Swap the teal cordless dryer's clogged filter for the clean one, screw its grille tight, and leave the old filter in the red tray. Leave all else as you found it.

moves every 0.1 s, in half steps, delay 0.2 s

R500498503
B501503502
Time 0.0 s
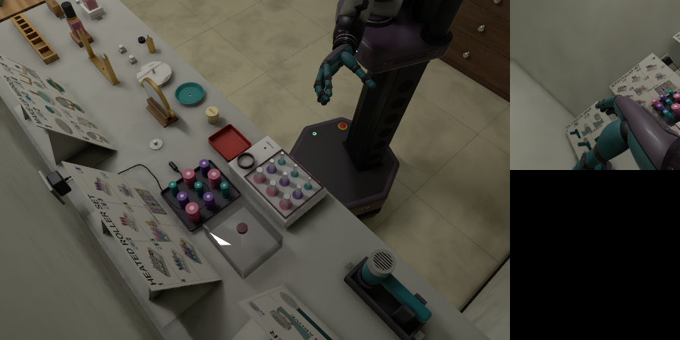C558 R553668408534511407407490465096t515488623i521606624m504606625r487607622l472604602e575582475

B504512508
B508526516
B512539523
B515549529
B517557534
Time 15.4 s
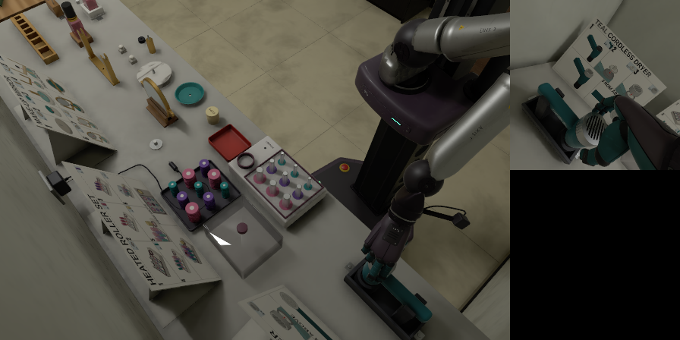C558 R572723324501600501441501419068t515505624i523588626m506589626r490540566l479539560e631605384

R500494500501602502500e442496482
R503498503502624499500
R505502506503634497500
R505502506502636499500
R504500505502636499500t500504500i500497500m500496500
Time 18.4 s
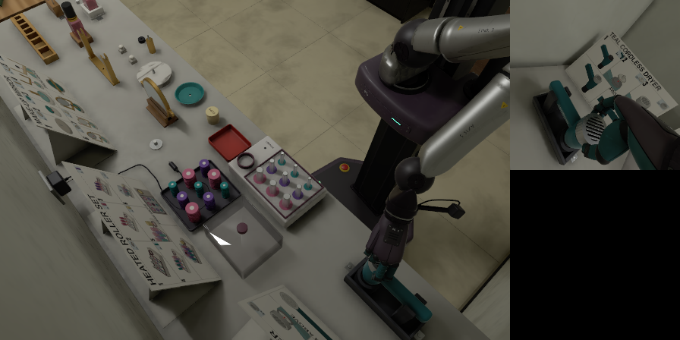C558 R572722323499600501473501404051t515514624i524580625m505580625r490543556l478542552e630608381

R500498500499364498500t501520497i498491499m500491498
R501498502499364496500t501519497i499492499
R501498502500364497500t501518498i499493500m500492499e431552451
R500498503500364497500t501522496i499491499m501491498
R500498500500364497500t502527495i498488499m501488498
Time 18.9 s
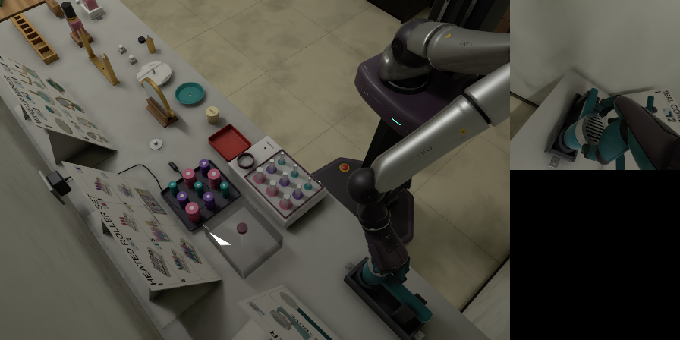C558 R572722323499600500564501423052t515513624i524580625m506580625r490543556l478542551e614615369

R500498500500364497500t502531493i498486498m500486496
R500498500502364499500t502532492i498485498m500485496
R501498502500364500500e502558475
R501498502500372500500t502531493
R501498502500386500500t502529494
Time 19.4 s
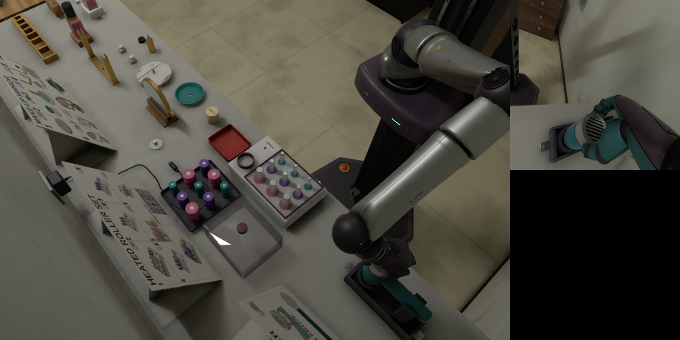C558 R572722323500600500600500510051t515514624i524581625m506580625r490543556l478542551e605626362

R501498502502412499500t501515498i499493500m500493499
R501498502502444499500t500501500i500501500m500500501
R500498503500472500500t500498500i500502500m500502500
R500500503t499496500i500504500m500504500
R500500503t499491500i500508500m500509499r500499502l500499501
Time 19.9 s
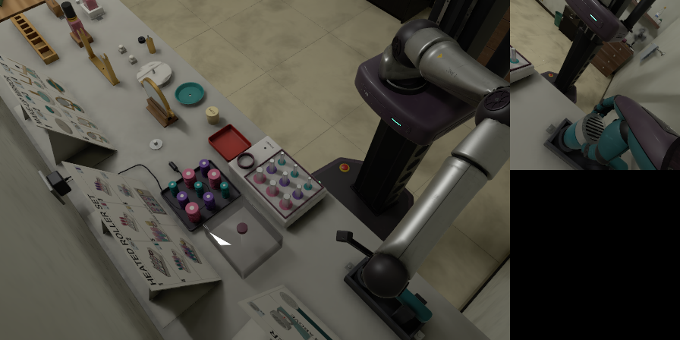C558 R572722323500600500566500575053t516513625i524581626m505581626r490543556l478542551e609633359

Ri500507500r500498505l501498505
R501498502500500500500t500495500i500503500m501504500r500499504l500499504
Rt500499500m501500500r500498506l501498504
R500498503500504500500t500501500r500499505l501499504
R500498503500528500500i500499500m500499500l501499504
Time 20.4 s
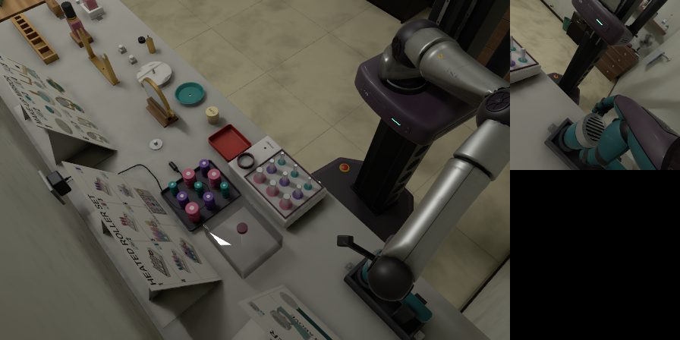C558 R572722323500600500562500578070t515504625i524589626m506590625r490542560l478540554e609633359

R501498504500556500500
R500498503500590500500r500500502
R500498503500614500500
R500498503499630498500l500500501
R500498503497636500500
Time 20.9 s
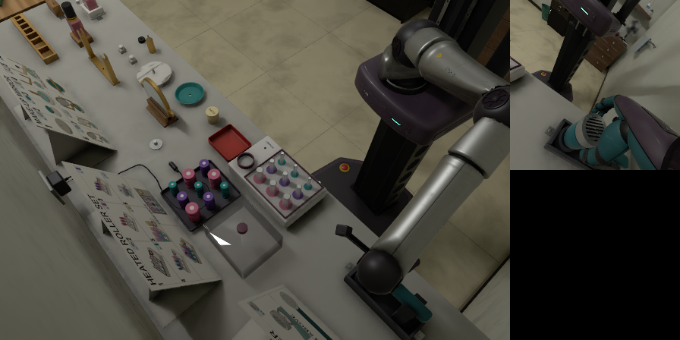C558 R572722323500600500580500560068t515505625i524588626m506588625r490541565l479539559e607632359

R501498504497638500500e519446528
R503498503500636500500
R501498504500636500500
R500496503500636500500
R498496504498636501500e568452547
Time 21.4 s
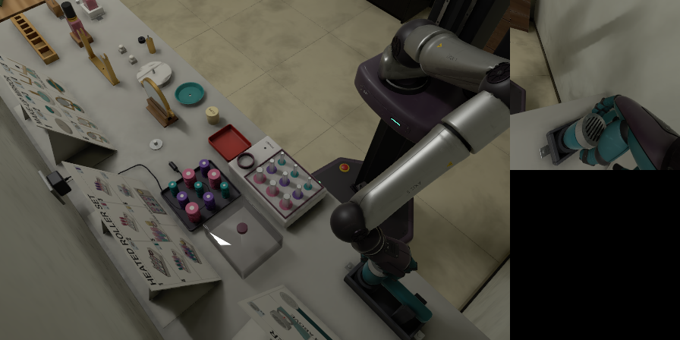C558 R572722323500600500595500470068t515505625i524588626m506588625r490541566l479539560e607622364

R500498503498636501500
R501498504498636501500e591466556
R501498504498636501500
R501498504501636502500e591474562
R501498504501634502500
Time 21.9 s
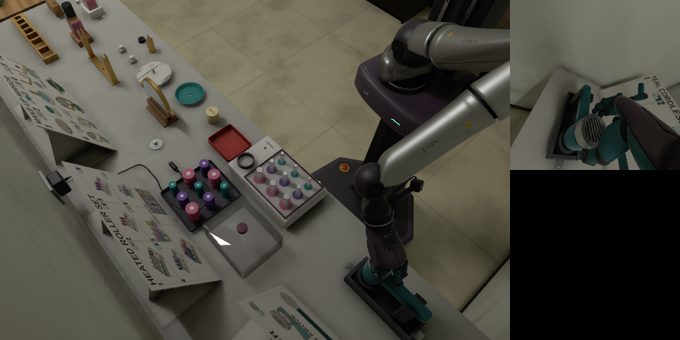C558 R572722323500600500529500404068t515505625i524588626m506588625r490541566l479539560e620612373

R501500504501624502500
R500498500498612504500
R500496497498606504500e406438520
R499492496498612504500
R503494500501624502500
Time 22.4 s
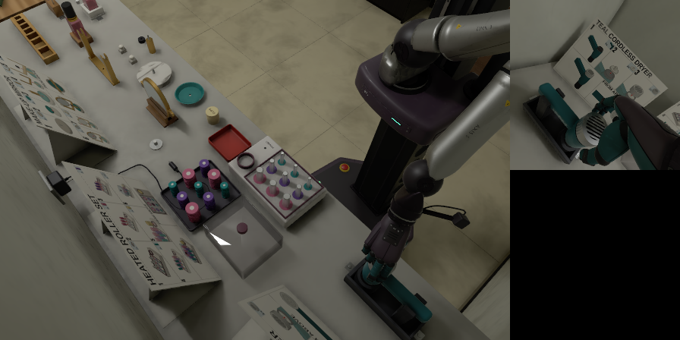C558 R572723324502600501440502420068t515505625i524588626m506588625r490541566l479539560e628603384

R505498503503632500500
R508500503503636500500
R507500502502636499500e486556441
R504500502502630499500t500504500i500496500m500495500
R503498500502616499500
